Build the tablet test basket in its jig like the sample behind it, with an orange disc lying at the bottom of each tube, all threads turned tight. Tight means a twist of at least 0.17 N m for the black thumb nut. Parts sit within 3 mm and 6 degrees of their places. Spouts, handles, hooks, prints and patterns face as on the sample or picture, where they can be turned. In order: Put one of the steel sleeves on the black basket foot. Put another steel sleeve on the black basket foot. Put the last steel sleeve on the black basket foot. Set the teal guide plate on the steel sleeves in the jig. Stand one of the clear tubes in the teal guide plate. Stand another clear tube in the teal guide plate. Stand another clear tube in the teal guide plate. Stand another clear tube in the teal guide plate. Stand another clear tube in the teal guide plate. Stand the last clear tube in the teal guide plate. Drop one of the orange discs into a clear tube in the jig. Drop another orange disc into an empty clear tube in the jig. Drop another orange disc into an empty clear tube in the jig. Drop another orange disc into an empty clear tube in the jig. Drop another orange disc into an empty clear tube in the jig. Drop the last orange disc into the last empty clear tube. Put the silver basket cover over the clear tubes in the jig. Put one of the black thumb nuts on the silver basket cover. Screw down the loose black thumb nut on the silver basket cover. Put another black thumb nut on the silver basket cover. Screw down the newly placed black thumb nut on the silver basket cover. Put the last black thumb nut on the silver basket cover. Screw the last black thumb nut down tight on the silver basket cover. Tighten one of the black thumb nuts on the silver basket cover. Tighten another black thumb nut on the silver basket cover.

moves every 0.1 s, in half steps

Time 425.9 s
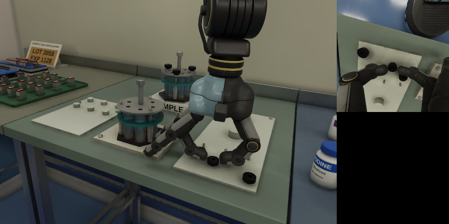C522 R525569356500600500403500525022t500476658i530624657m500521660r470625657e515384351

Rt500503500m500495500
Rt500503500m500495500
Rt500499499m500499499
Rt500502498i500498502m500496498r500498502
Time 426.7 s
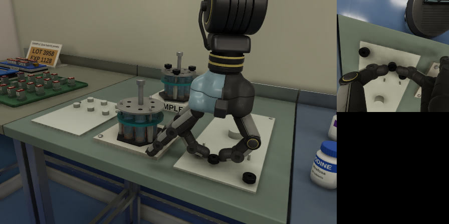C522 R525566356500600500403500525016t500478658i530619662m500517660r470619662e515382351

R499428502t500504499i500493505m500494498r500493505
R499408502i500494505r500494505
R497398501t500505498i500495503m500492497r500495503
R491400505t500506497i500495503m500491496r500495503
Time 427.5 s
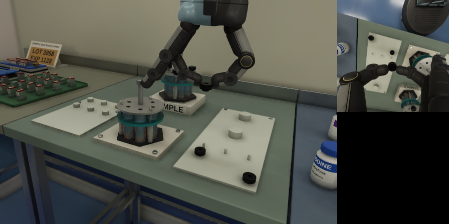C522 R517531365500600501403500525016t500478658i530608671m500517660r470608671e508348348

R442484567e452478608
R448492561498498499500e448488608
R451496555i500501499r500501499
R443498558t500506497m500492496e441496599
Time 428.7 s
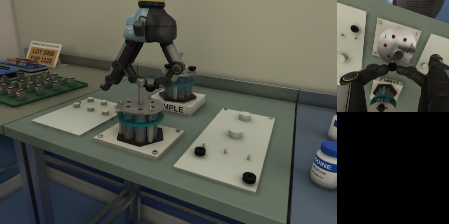C522 R489544396500600500403500524016t500478658i530603673m500517660r470603673e478359403

R500514500t500506497m500490495
Rt500504498m500493497
R500498500t500503498i500506496m500495497r500506496
Ri500508495r500507495
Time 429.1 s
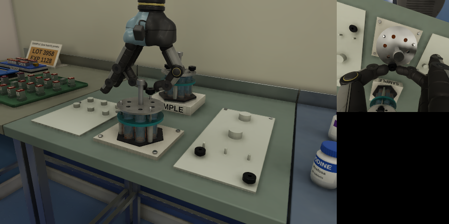C522 R490545396500600500403500524016t500478659i530603673m500517660r470603673e477361405

Rr500508495
Ri500507495r500508495
R501500503
R500504504
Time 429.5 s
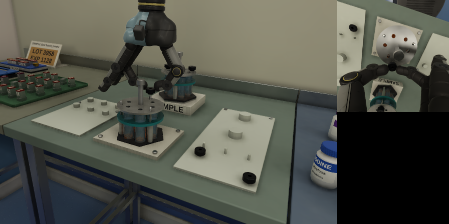C522 R490545397500600500403500524016t500478658i530608670m500517660r470610669e477361405

R500508504
R499510502
R500510500
R499510497500512500500t500504498m500494498
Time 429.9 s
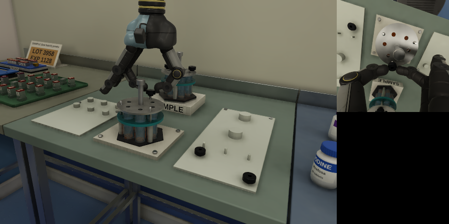C522 R490547397500600500403500525016t500478658i530607671m500517660r470610669e477362405

R499510497500552500500i500503498r500500499
R500504500500590500500t500505498i500502498m500492497r500499500
R500502500500608500500t500506498i500502499m500492497r500499501
R497502501500612500500t500507497i500501499m500491496
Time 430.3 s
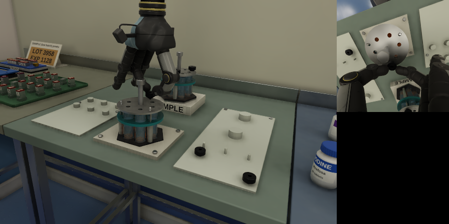C522 R490547397501600500438500579015t500478658i530606672m500516660r470605672e481363401

R497502501500614500500m500490496r500503498
R495502502502602501500
R495502502502562501500
Rm500491495
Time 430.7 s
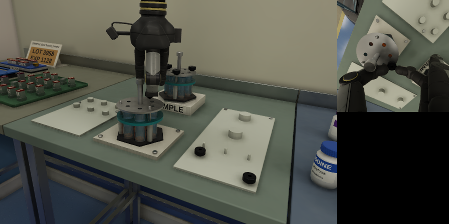C522 R491547397500600500493500600015t500477658i530603673m500516660r470605672e485362397

hold
hold
R493504501500498500500t500505498i500503498m500493497r500502499
R493504501500496500500t500501499i500501499m500498499r500501500
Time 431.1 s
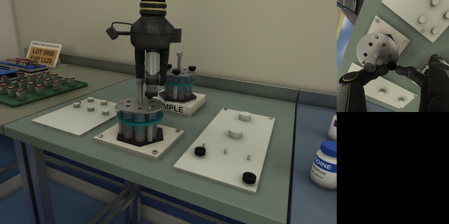C522 R491547397500600500492500600015t500477658i530603674m500516660r470606672e485362397

R493504501500494500500t500499500i500501500m500501500
R495504502500486500500
R497502503500454500500t500499500m500502500
R498502504500416500500t500499500m500502500
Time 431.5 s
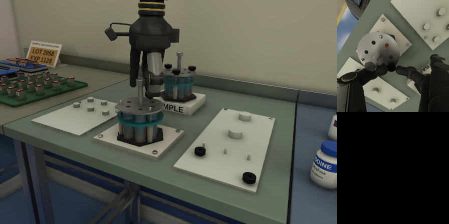C522 R490547397500600500468500595018t500475658i530603673m500517660r470605672e484363398

R499502502502398501500t500497500i500502499m500505500r500503498
R499500502502394501500t500496500i500510494m500506500r500509494
R500500500500394500500t500496500i500512492r500511492
R500500500498394499500t500499500i500512491r500515489
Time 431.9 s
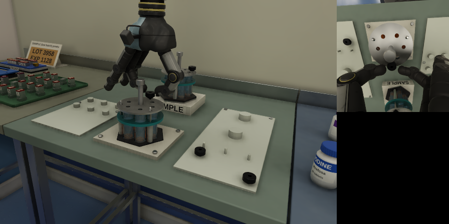C522 R490548397500600500410500544028t500472658i530613667m500523660r470612668e480363402

R498500499500396500500t500501500i500507495
R501500498500398500500t500502500i500507494r500509493
R501500498500398500500t500502500i500507494r500508493
R500500500500402500500i500505496r500505496
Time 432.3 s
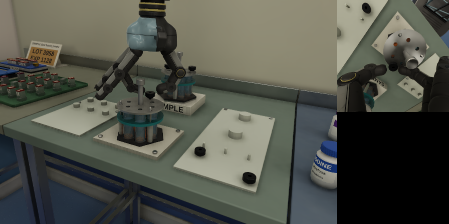C522 R490548397499600500405500468026t500473658i530620661m500523660r470623659e470365411

R499506502501426498500i500505496r500503497e428530557
R500514500501454498500i500504496
R502512501500478500500r500502498
Rr500504496
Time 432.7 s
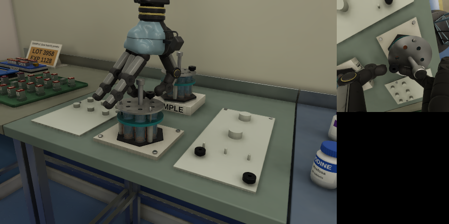C522 R490550397500600500419500441027t500474658i530621660m500524660r470622660e461371419

Ri500504496
hold
R498500499t500502500i500504497r500503497
R499500497500502500500t500505500
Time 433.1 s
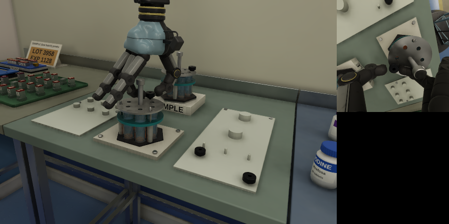C522 R490550397500600500419500441026t500475658i530623659m500524660r470622660e461371419

R498500495500504500500r500503497
R499500497500506500500t500504500
R498500499500512500500t500499500
R500500500500546500500t500500499i500499501m500496499r500503497
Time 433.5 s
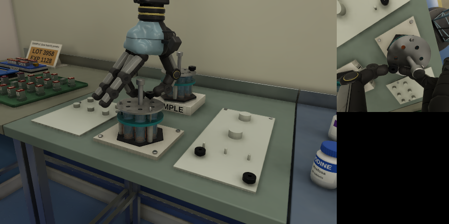C522 R489550397500600500414500449023t500477658i530625657m500524660r470621660e462370418

R500500500500586500500t500503498i500494505m500492497r500499500
R500500500500606500500t500507496i500493506m500488494r500496503
R500498500500610500500i500492506m500489495r500494505
R499498502500610500500t500508496i500492506m500489495r500495504
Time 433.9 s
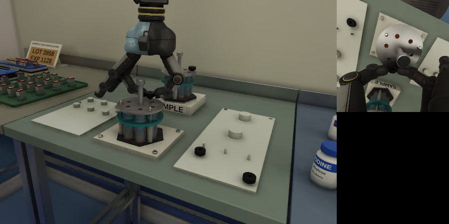C522 R490550397500600500401500514018t500478657i530618662m500519658r470614666e475366407

R499498502500610500500i500492506r500496503
R499498502500610500500i500492505
R499498502500612500500i500492505r500497502
R499498502500612500500i500492505
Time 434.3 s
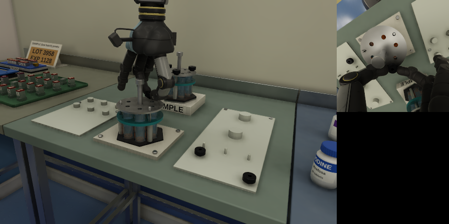C522 R490550397500600500454500589018t500478657i530607670m500519658r470609670e483365400

R499500502500606500500i500492505
R499500502502568501500i500492505r500499501
R499498502502524501500
R498498504500502500500
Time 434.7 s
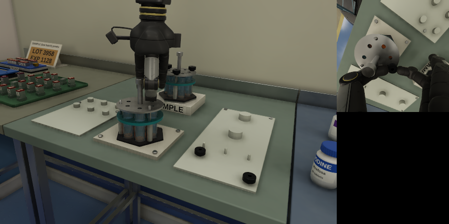C522 R490550396500600500494500600018t500478657i530599675m500519659r470607671e486365396

hold
hold
R499500502
Rt500504498m500495498
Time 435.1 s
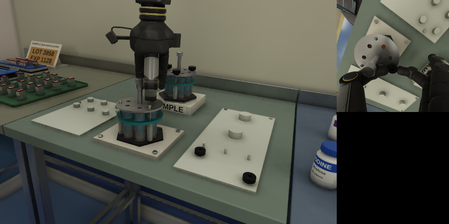C522 R490550397500600500494500600018t500478657i530598675m500519659r470606672e486365397

R499500502500494500500t500500501m500499500r500501500
R499500502500492500500t500499500m500501500
R499500502501492498500
R497500503501468498500t500500499m500501500r500500501
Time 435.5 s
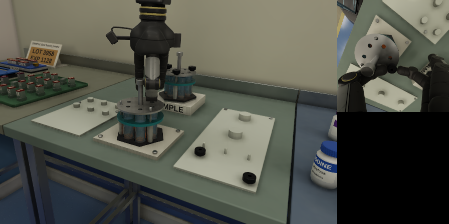C522 R490550396500600500489500599021t500475658i530598675m500520659r470606671e486365397

R497500503500426500500t500500499m500502500r500498501
R498500504500396500500t500500499r500499501
R499500502501386498500
R499500502500384500500
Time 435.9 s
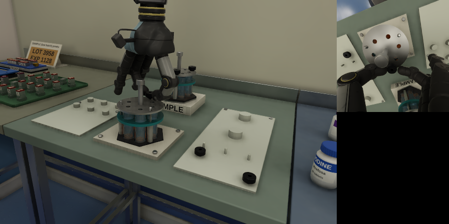C522 R490550397500600500424500566024t500474658i530598675m500522659r470603673e482365400

R497500501500386500500
R500498500500386500500t500501499r500503498e446508551
R499500497500388500500e426514567
R498500499500390500500i500505497r500506496e416522571
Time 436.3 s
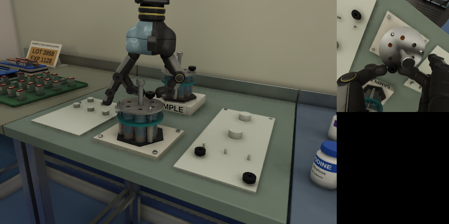C522 R489550397499600500400499497024t500475657i530598675m500522659r470604673e473367410

R499500497501392498500t500500501i500514491m500501501r500507495
R503498499501414498500i500515491
R502500501501458498500i500511493r500507495
R500500500500490500500i500510493m500501500r500513490
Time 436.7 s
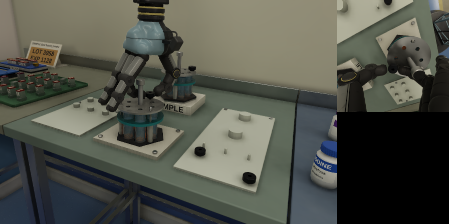C522 R489550396500600500419500441024t500475658i530613667m500522660r470607671e458372421

Ri500509493r500512491
Ri500508493
R499500502i500506495
Rt500503500i500504496m500497500r500511491
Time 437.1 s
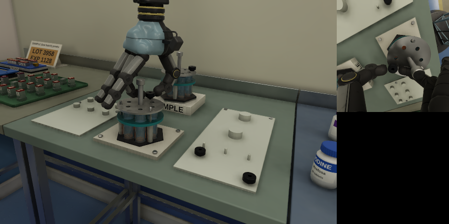C522 R489550397500600500419500441025t500475658i530623658m500523660r470615665e459372420

R501500498500504500500t500505500m500495500
R501500498500506500500t500505500
Rt500499500m500499500
R500500500500524500500t500501499i500503497m500496498r500500499
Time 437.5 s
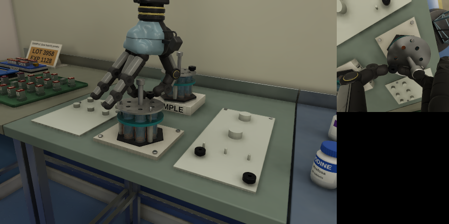C522 R489550396500600500417500445021t500477658i530620661m500521660r470624657e459371420

R500500500500564500500t500505497i500499500m500491495r500496504
R500500500498596499500t500508496i500496503m500487493r500492507
R501500498498608499500i500494505r500491507
R500498500500610500500t500508496i500496503m500489495r500491507
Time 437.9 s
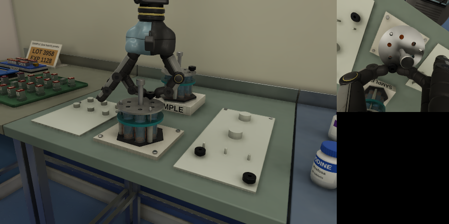C522 R490550397500600500401500512017t500478657i530612668m500518659r470615665e472367410

R499498502502612501500i500497502r500493505
R500500500500612500500t500508496i500497502r500495504
R497500501500610500500i500497502
R497498501500610500500i500496502
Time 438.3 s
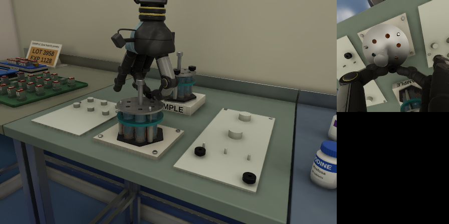C522 R490550397500600500443500582017t500478657i530609670m500518659r470608670e482365401

R497498501500610500500
R497500501502594501500i500497502
R497500501502552501500i500495503r500501499
R497500501500514500500
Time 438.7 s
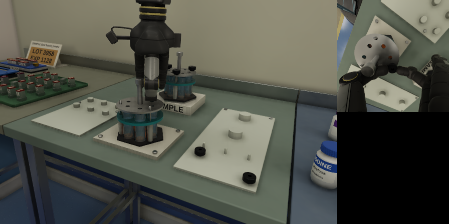C522 R490550396500600500494500600017t500478657i530603673m500518659r470605672e486365397

R497500503i500498501
Ri500499500
hold
Ri500498501m500490496r500506496
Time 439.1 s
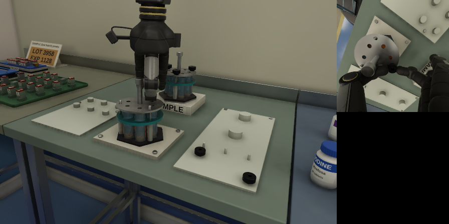C522 R490550396500600500494500600017t500478657i530601674m500518659r470603674e486365397

Rt500504498i500499500m500495498r500502499
R497502501500494500500t500499500i500501500m500499500r500501500
R497502501500492500500m500500499
R497500501500492500500m500501500
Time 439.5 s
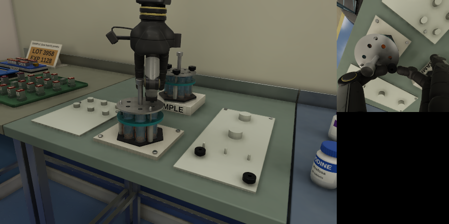C522 R490550396499600500491500600020t500476658i530602673m500519659r470603673e486365397

R497500503501464498500t500500499r500499501
R497500503501422498500t500499500i500502498m500502500r500501499
R497500503500394500500m500503500r500502499
R499500502500386500500t500499500
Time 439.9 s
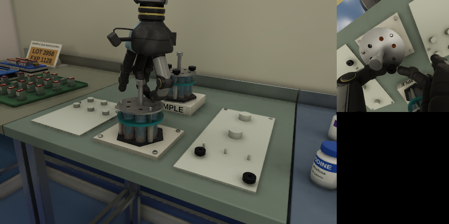C522 R490550397500600500439500579024t500474658i530603672m500521659r470605672e484365399

R500500500500384500500t500500499r500501500
R498500499500386500500i500501500r500501500
R498500499501388498500i500503499r500503498
R498500499501388498500i500507496r500507495
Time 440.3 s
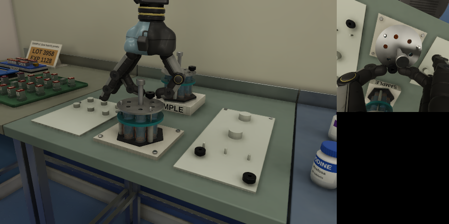C522 R489550396500600500400500506025t500474657i530607671m500522659r470607671e475366407

R498500499500390500500t500500501i500512492r500508495
R501500498500392500500i500512491m500501501r500514490
R503500499500418500500i500510492
R500500500500462500500r500509492
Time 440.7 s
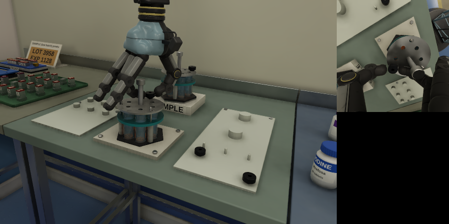C522 R489550396499600500419500441026t500474658i530617664m500523660r470619662e460371420

R500500500501492498500i500509492r500507494
hold
hold
hold
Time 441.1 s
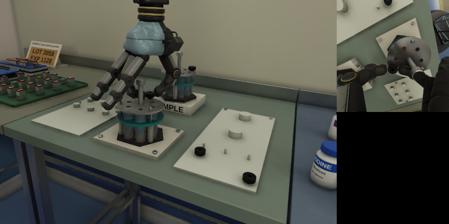C522 R489550396500600501419500441026t500474658i530622659m500523660r470625657e458372421

R500500500500502500500t500504500i500503497m500496500
R500500500500504500500t500505500i500502498m500495500
R500500500500506500500t500505500m500495500
R500500500500512500500t500499500m500499500
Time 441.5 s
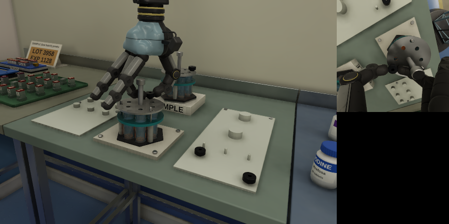C522 R489550396500600501417500444020t500477658i530622660m500521661r470625657e459372420

R500500500500548500500t500502498i500502498m500495497r500498502
R500500500500586500500t500505496i500498501m500490494r500494505e566476452
R500500500500606500500t500508496i500494505m500487493r500493506
R500498500499610502500i500493506r500493506
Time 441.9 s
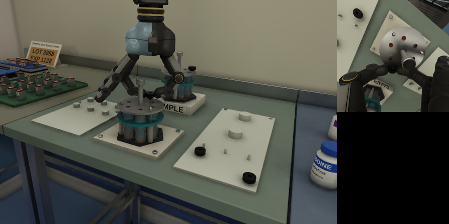C522 R489550397501600500400501504018t500477657i530615665m500518659r470619662e470368412

R499498502499610502500t500508497i500494504m500488495r500492506
R500498500500610500500i500495503r500492506
R500498500500610500500i500495503r500492506
R497498501500610500500t500508496i500493504r500492505
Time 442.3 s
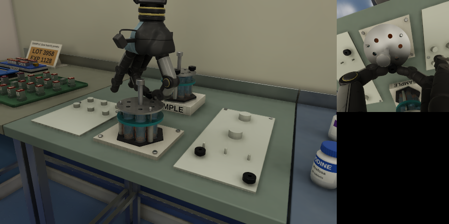C522 R490550397500600500428500570017t500477658i530609669m500518659r470611668e481365402

R500500500500610500500i500492505r500494504
R500500500500606500500i500493504r500498501
R497500501500570500500i500495503r500497502
R497498503
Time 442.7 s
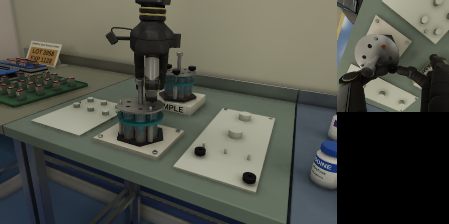C522 R490550396500600500494500600017t500477658i530601674m500518659r470605672e485365397

R497498503500502500500
hold
Ri500499500r500500499
Rt500507497m500491496r500501499
R497500501500496500500t500502499m500496499r500501500
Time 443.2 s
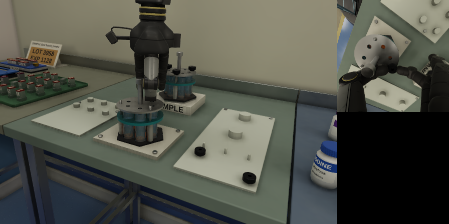C522 R490550397500600500494500600018t500477658i530599675m500518660r470603673e486365397

R497500501500494500500t500499500i500501500m500499500
R497500501501492498500m500501500
R497500501501486498500
R497500501500452500500t500500499m500502499
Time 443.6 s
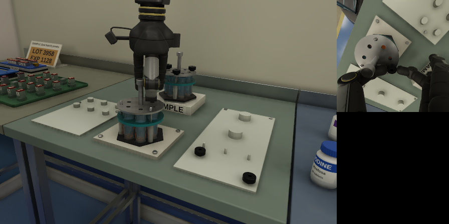C522 R490550396500600500489500599021t500475658i530600675m500519660r470604673e485365398

R499500502500412500500t500498499m500503499
R499500502500390500500
R499500502500384500500
R500500500500386500500t500499500
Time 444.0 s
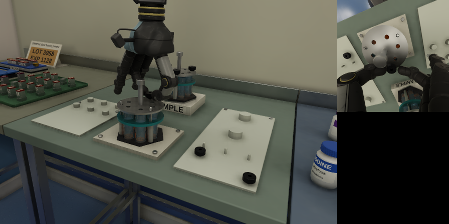C522 R489550397500600500433500574025t500473657i530600675m500522659r470604673e482365401

R499500497500388500500e452508547
R499500497500390500500t500501500i500511493m500501500r500507495
R498500499500390500500i500518488m500501501
R498500499501392498500i500518488r500514489
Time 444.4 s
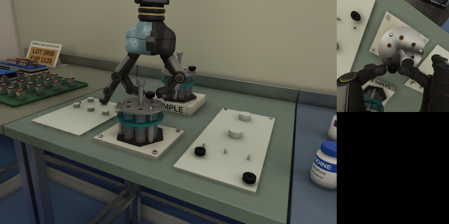C522 R489550396500600500400500499026t500473657i530605672m500523659r470607671e470367412

R501500498501396498500t500501501i500513490r500515488
R500500500500430500500i500508493r500513490
R500500500500474500500i500505496
Ri500503497
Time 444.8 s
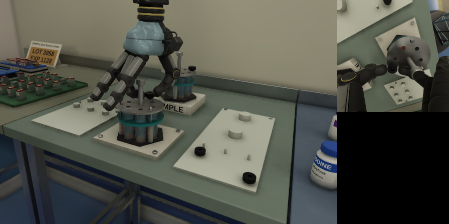C522 R489550396500600500419500441026t500474658i530619662m500523660r470623658e458372421

Ri500503497
Rt500501500i500505496m500499500r500500499
Rt500505500m500495500
R500500500500504500500
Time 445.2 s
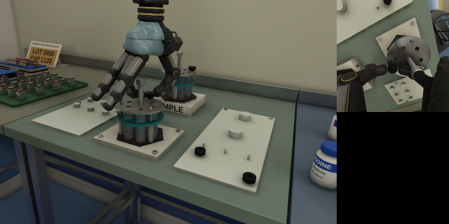C522 R489550396500600500419500441023t500475658i530621661m500522660r470622660e458372421

R500500500500506500500t500505500m500495500
R500500500500508500500t500500499m500498499r500504496
R500500500500538500500t500503497i500499500m500493496r500502498
R500500500500578500500t500506496i500495504m500488494r500499501
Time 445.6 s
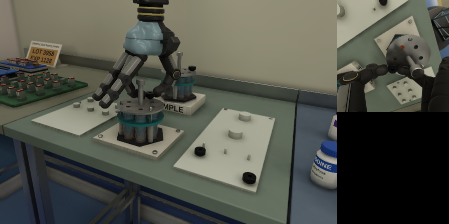C522 R489550397500600500412500453020t500477658i530622660m500520660r470619662e461371419

R503500499500604500500t500508496i500492506m500487493r500495504
R502500501500610500500t500508496i500493505m500487494r500494505
R500498500500610500500i500496503r500493505
R499498502500610500500i500499501
